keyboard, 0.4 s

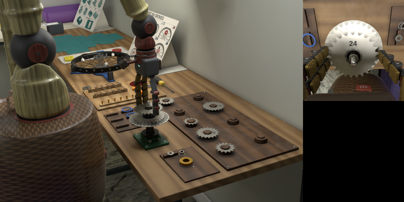R -41 553 1297, -1 100 0, 42 0 -91, 100. Camera 1487, -2 38 92, 100 6 0

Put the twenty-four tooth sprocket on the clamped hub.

> f3 x6
